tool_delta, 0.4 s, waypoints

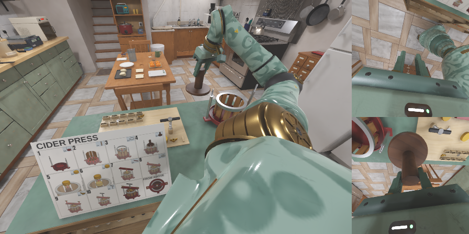R 113 244 580, -19 94 27, -85 -2 -52, 39. L -419 239 -129, 0 100 -1, 96 0 28, 26. Base. Head -58 42. Camera 589, 0 67 74, 100 0 0

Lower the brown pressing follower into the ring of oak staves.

R522383444504499510490 L499500500500500501500 B500500500
